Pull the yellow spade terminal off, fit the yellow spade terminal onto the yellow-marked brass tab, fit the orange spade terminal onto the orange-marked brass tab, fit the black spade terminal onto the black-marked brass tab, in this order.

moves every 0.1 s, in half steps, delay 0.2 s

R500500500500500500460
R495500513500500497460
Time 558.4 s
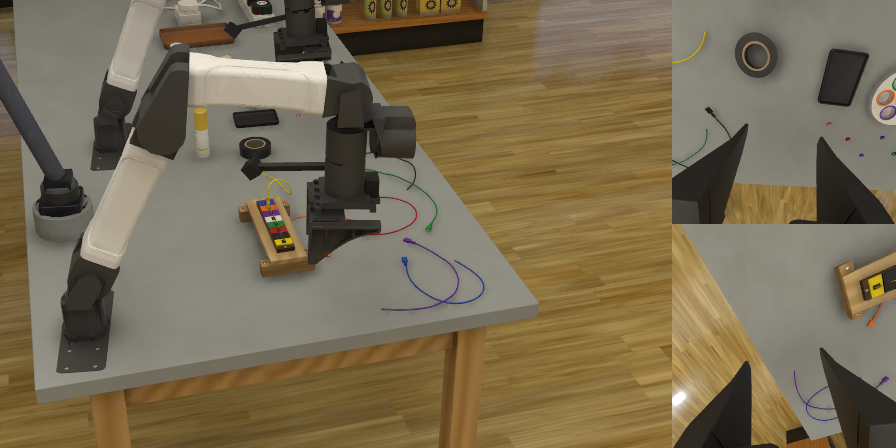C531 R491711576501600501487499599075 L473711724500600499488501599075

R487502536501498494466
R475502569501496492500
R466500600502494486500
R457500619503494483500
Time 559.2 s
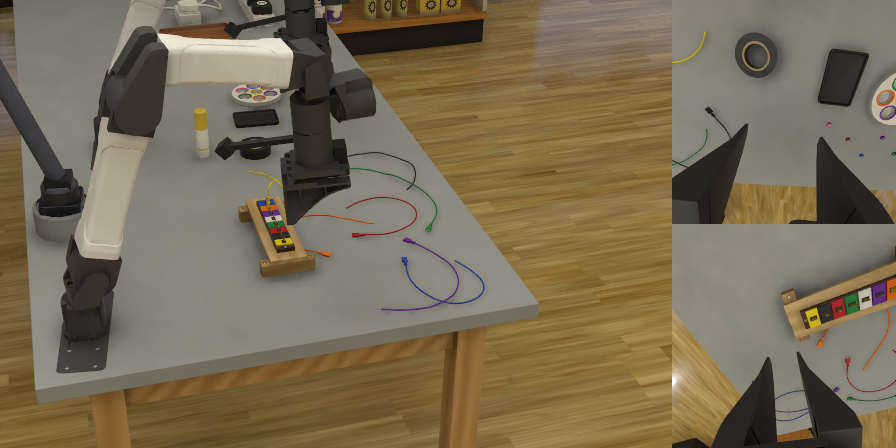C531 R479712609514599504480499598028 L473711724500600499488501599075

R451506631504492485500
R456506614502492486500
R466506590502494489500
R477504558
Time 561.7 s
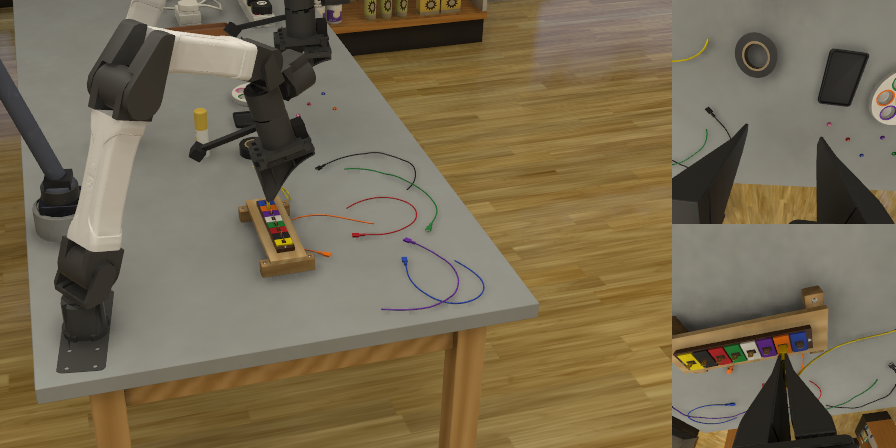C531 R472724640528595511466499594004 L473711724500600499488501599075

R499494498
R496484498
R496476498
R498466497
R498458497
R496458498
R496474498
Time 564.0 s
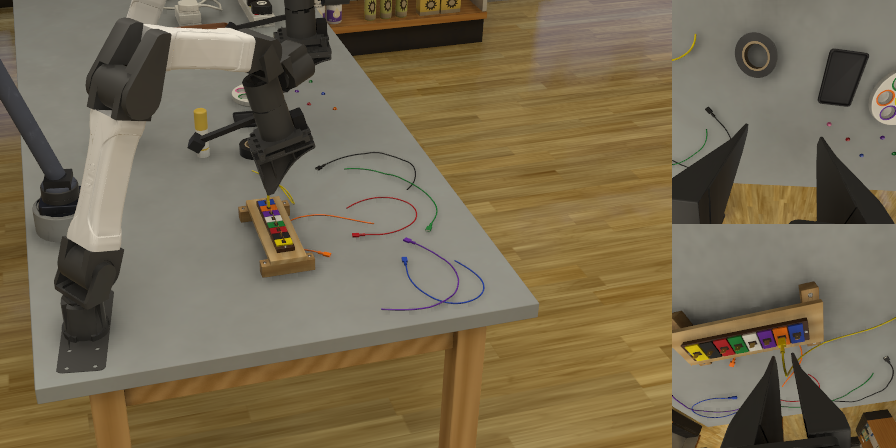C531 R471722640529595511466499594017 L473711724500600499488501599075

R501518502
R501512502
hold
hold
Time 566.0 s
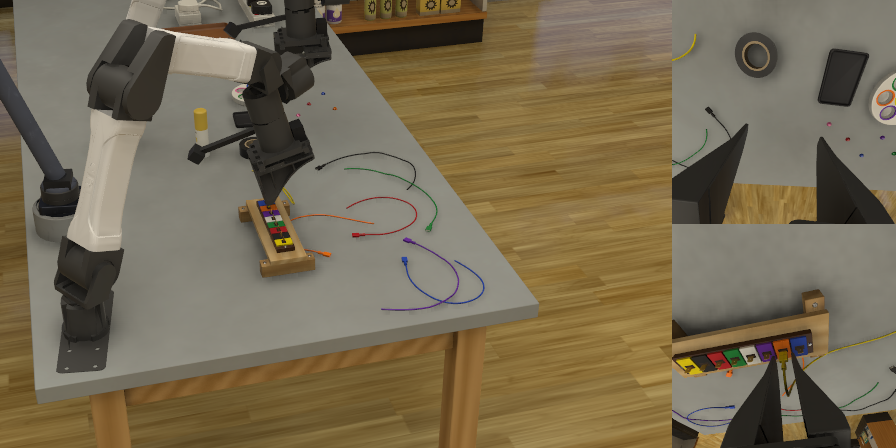C531 R471725640528595511466500594017 L473711724500600499488501599075

R502496499500500500483
hold
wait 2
R499494498
R499488498
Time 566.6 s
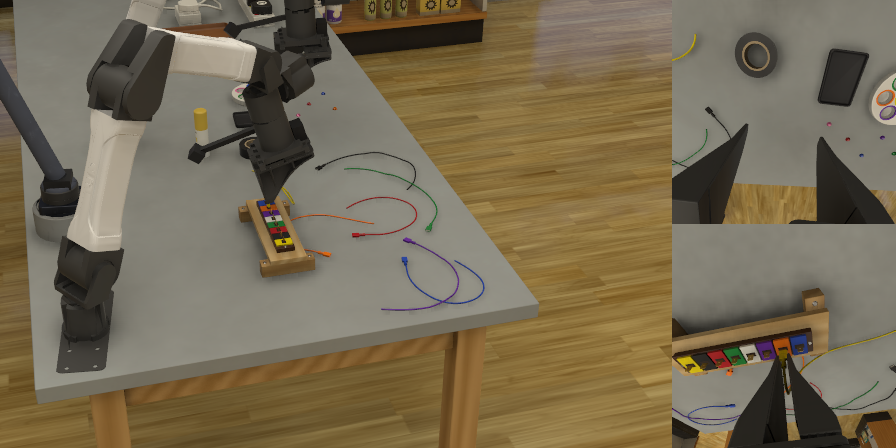C531 R471725640528595511466499594008 L473711724500600499488501599075

R499480498
R499468498
R498460497
R498460497
R499478496
hold
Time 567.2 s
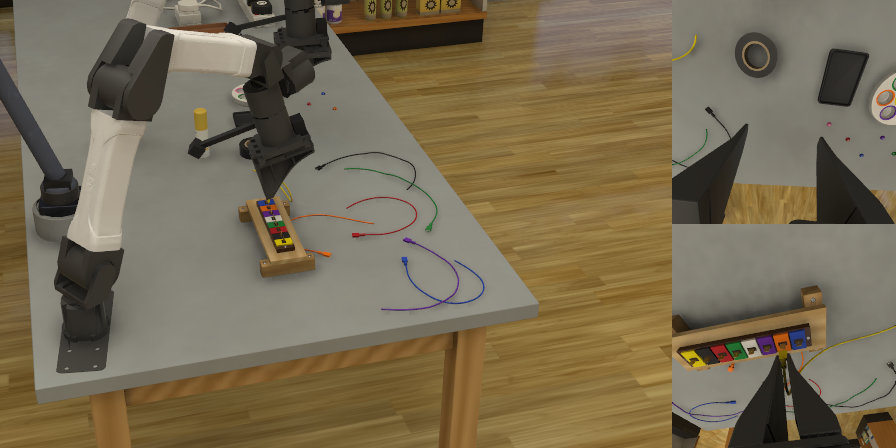C531 R471720640528595511466499594008 L473711724500600499488501599075

R499494498
hold
hold
R505500487
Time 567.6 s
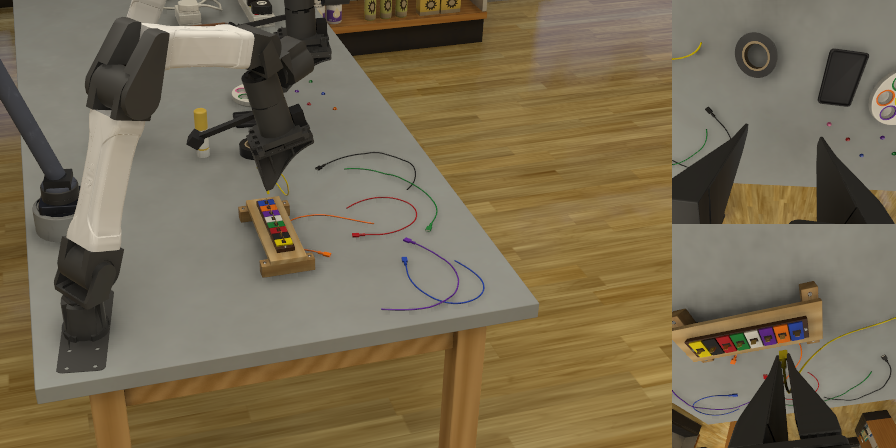C531 R471719640528595511466500594008 L473711724500600499488501599075

R511502470
R519506447
R525506428
R527506417499498498500
R527508414
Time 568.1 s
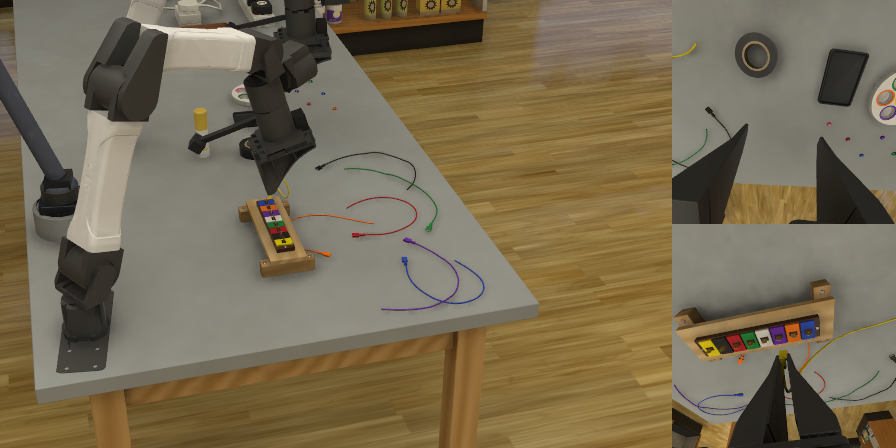C531 R473719633528595510466500594008 L473711724500600499488501599075

R528508419499498498500
R525510431499500498500
R516510454
R508510477
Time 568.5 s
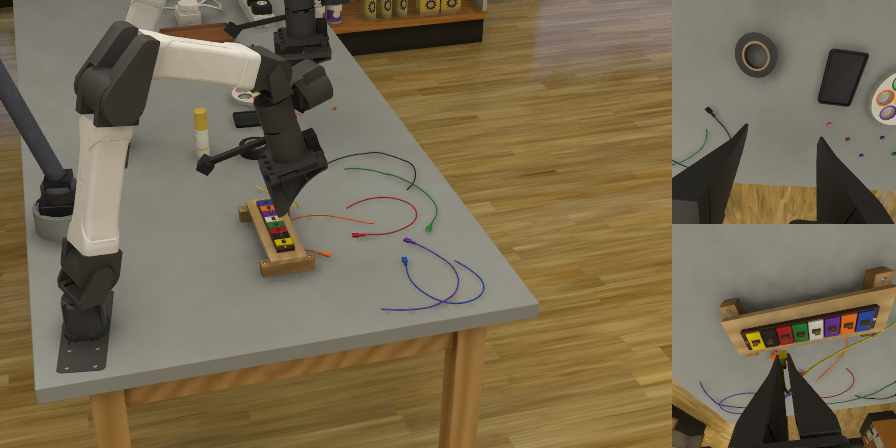C531 R479721617529595509466502594008 L473711724500600499488501599075

R504506492500498500500
R502502499
hold
hold
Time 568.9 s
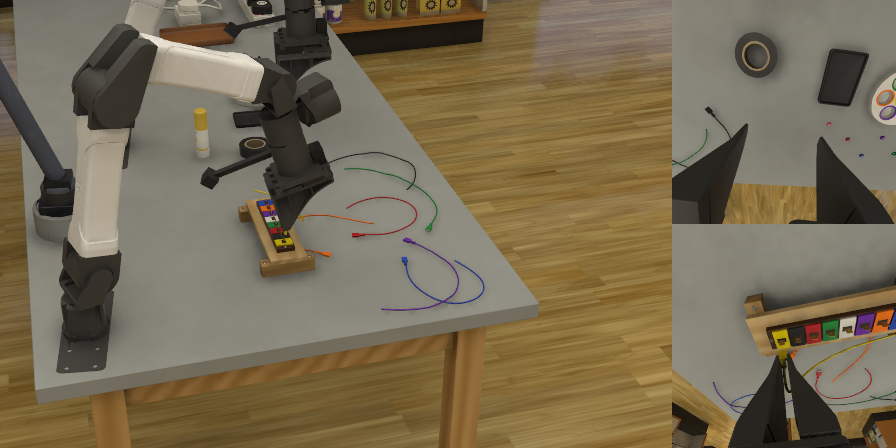C531 R480723613529595508466502594008 L473711724500600499488501599075

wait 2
R498502501
R498504501
R497508500500500500500
R496510501
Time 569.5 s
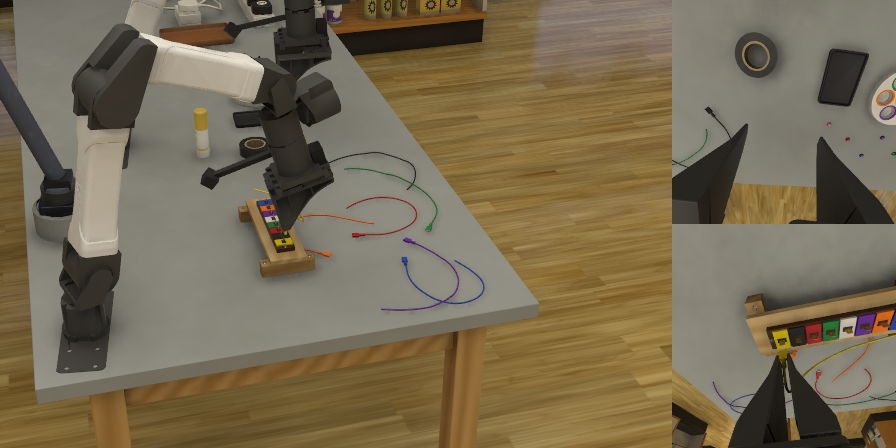C531 R480723613529595508466502594008 L473711724500600499487501599075

R498512501500500500500
R500512503
R501512502500500500500
hold
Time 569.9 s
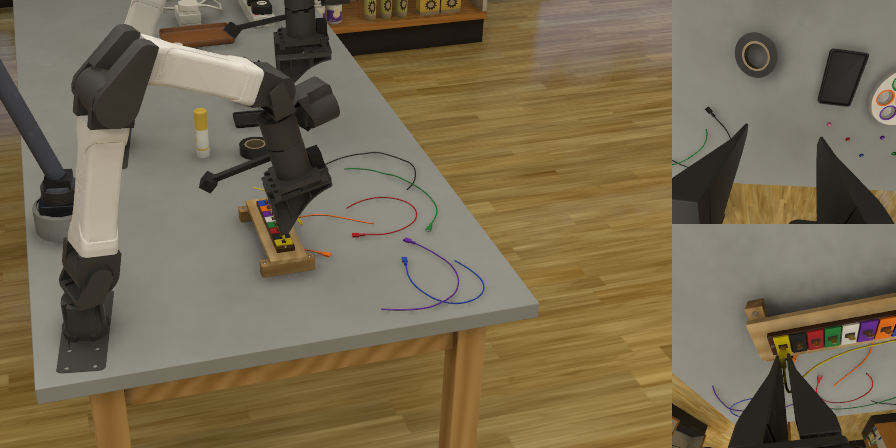C531 R479725613529596508466503594008 L473711724500600499488501599075

R501510502
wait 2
R503522500
R503534500499502498500
R503546500
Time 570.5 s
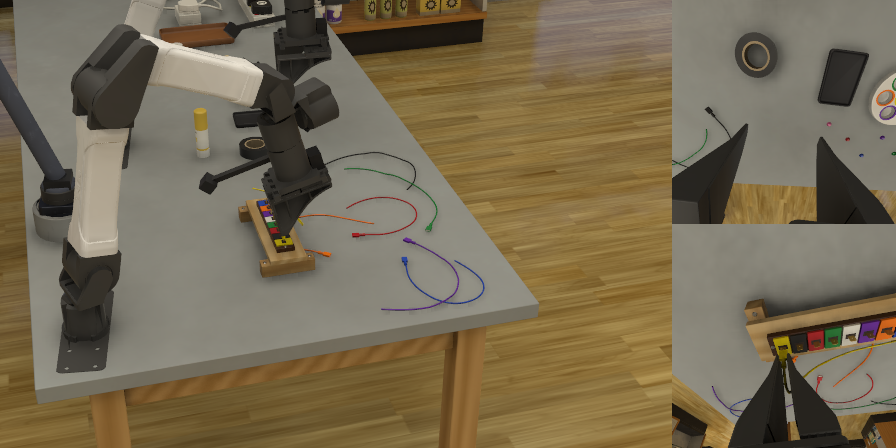C531 R479726612529595508466503594008 L473711724500600499488501599075

R503550500
R500500500500500500500
hold
hold
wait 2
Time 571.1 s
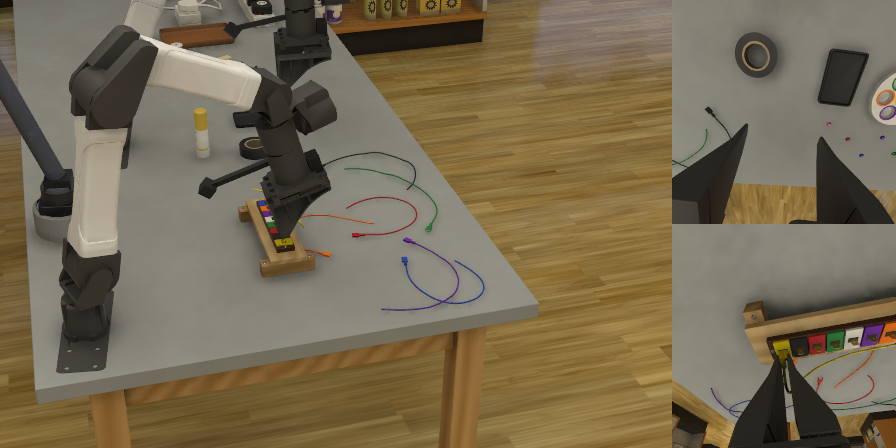C531 R479726612530595508466503594008 L473711724500600499488501599075

hold
R499504498
R498498501
R500494503498502501500
R501492502
R501492502
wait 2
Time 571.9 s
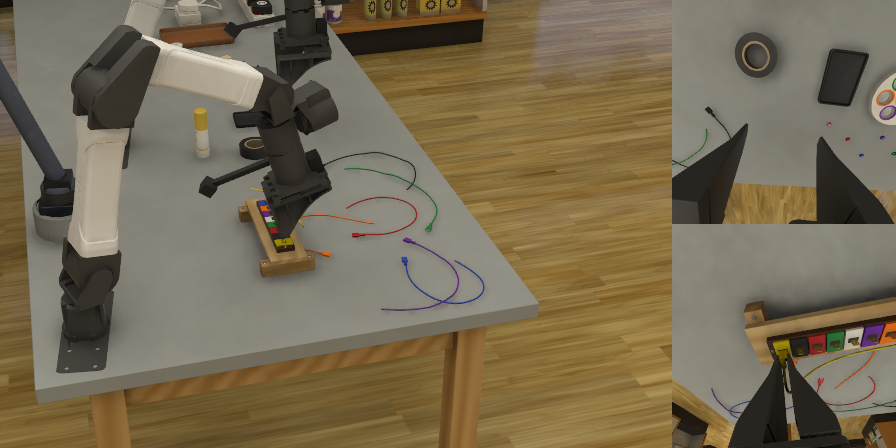C531 R479726613529595507466503594008 L473711724500600499487501599075

R501494502500502500511
hold
hold
R497498500
